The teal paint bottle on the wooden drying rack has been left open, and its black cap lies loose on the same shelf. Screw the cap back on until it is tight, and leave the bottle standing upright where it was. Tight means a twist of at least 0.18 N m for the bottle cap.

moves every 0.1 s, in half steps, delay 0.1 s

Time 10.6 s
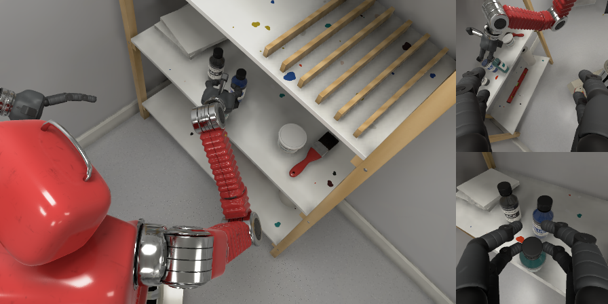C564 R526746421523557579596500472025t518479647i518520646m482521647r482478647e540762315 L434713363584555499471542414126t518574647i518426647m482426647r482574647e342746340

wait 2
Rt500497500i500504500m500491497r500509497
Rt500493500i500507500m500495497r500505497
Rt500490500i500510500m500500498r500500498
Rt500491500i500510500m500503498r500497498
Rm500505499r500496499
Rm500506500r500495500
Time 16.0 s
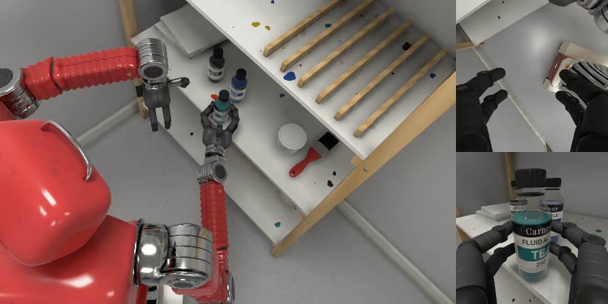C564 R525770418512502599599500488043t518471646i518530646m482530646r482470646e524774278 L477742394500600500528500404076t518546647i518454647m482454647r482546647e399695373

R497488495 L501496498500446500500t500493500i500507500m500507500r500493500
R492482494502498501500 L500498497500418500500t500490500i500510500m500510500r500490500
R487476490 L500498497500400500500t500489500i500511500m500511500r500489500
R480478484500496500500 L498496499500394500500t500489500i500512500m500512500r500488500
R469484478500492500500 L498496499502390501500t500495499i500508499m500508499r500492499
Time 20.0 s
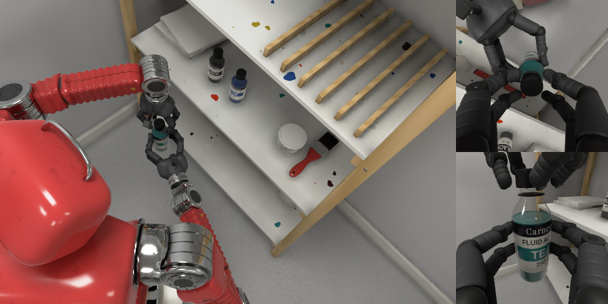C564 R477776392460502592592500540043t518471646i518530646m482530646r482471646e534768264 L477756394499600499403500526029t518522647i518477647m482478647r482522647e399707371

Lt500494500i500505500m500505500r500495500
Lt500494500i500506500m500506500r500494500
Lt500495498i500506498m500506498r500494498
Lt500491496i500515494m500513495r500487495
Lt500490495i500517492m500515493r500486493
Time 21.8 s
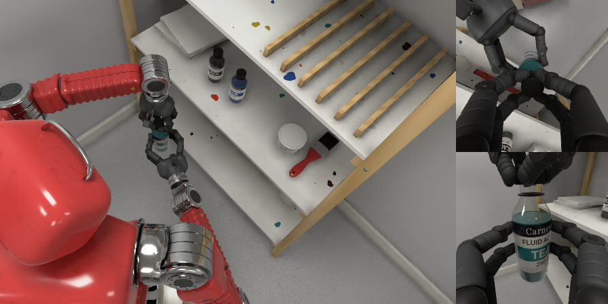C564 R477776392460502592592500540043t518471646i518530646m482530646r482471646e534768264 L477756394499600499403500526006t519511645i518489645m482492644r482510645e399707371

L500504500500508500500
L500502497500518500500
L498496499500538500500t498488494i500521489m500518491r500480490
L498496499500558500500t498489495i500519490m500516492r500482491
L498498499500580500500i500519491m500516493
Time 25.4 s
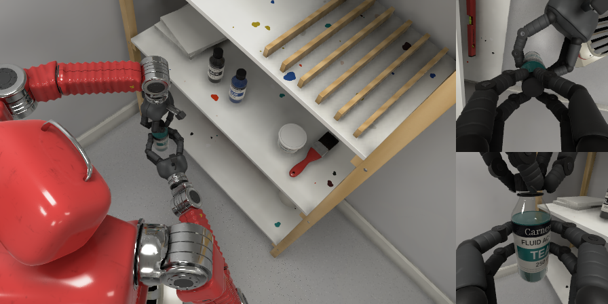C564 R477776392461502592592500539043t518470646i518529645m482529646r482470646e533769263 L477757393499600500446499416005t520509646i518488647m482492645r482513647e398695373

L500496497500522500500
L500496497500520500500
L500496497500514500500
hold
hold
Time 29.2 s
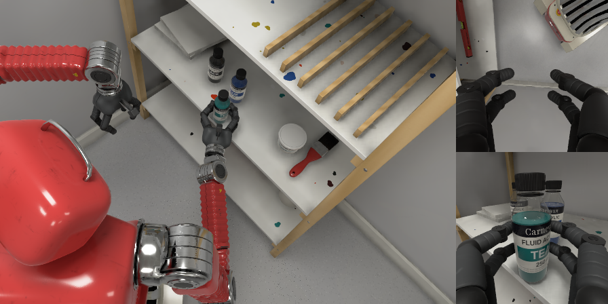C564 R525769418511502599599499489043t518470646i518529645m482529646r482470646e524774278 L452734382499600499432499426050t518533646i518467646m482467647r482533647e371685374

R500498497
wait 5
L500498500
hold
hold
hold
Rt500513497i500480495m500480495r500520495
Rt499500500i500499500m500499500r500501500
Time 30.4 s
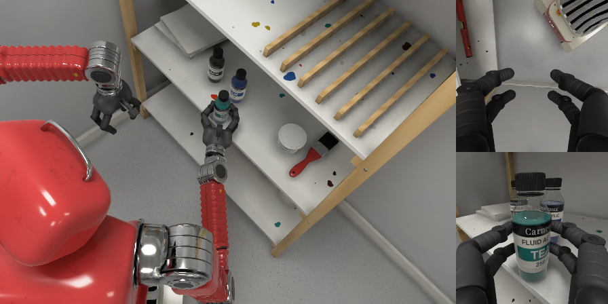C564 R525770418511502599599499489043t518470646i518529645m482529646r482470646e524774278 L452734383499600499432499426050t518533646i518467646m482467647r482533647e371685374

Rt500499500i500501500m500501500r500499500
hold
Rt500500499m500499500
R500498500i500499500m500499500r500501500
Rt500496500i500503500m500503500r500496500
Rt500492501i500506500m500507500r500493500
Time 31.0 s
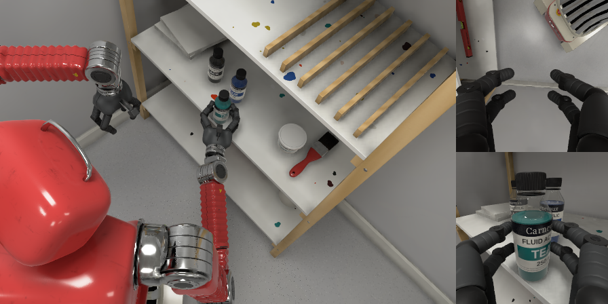C564 R525770418511502599599499489050t518467645i518533646m482533646r482467646e524774278 L452734383499600499432499426050t518533646i518467646m482467647r482533647e371685374

Rt500492501i500507500m500508500r500492500
Rt500496500i500505500m500505500r500495500
Ri500502500m500501500r500498500 L500498497
Rt500501500
R499496494t500497501i500504501m500504501r500496501
R499496489t500493501i500507501m500507501r500493501
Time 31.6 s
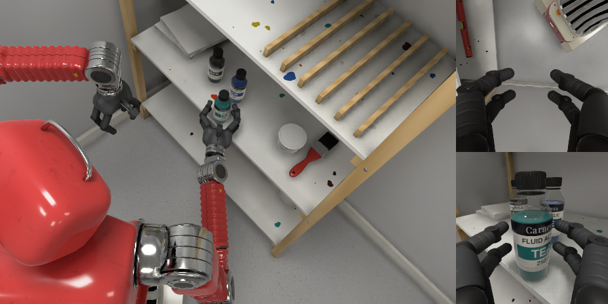C564 R525770418511502599599499489064t518460646i518540646m482540646r482460646e524774278 L452735382499600499432499426050t518533646i518467646m482467647r482533647e371685374

R498498480t500492500i500508500m500508500r500493500
R496496469r500495500
R496496456i500503500
R495492448499500502500
R495484445494500501500e525486449
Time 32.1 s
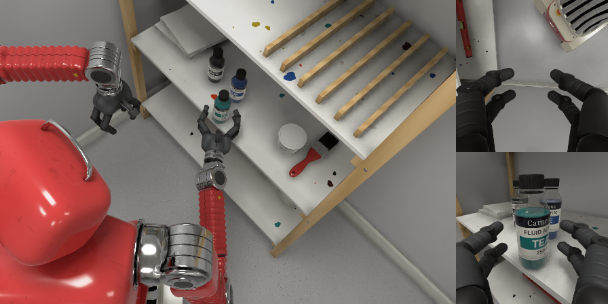C564 R524770412511502599599499489080t518452646i518548646m482548647r482453647e522773271 L452735382499600499432499426050t518533646i518467646m482467647r482533647e371685374

R494474439489500501500e552476449
R494468439483500502500e566468458
R493464444480500502500e571464471
R495468458482500504500
R498476470488500503500
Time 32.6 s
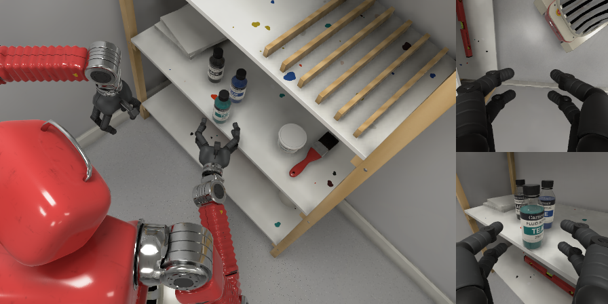C564 R523764396511514598599500489081t518452646i518548647m482548647r482452647e535767259 L452734382500600499432499426050t518533646i518467646m482467647r482533647e371685374

R498486483492500501500
hold
R498494499
hold
hold
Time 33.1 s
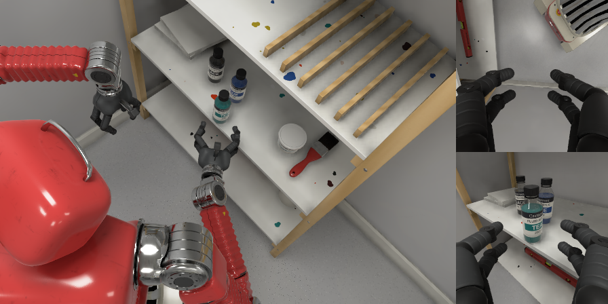C564 R522762392511521597599500489081t518452646i518548647m482548647r482452647e541764258 L452735382499600499432499426050t518533646i518467646m482467647r482533647e371685374

hold
hold
hold
hold
hold
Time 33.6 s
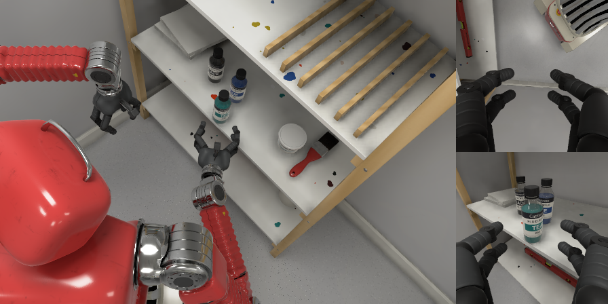C564 R522761392511521597599500489081t518452646i518548647m482548647r482452647e541764258 L452735382499600499432499426050t518533646i518467646m482467647r482533647e371685374

hold
hold
hold
hold
hold
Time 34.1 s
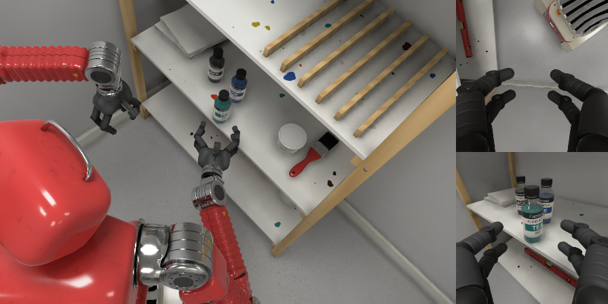C564 R522761392511521597599500489081t518452646i518548647m482548647r482452647e541764258 L452735382499600499432499426050t518533646i518467646m482467647r482533647e371685374

done
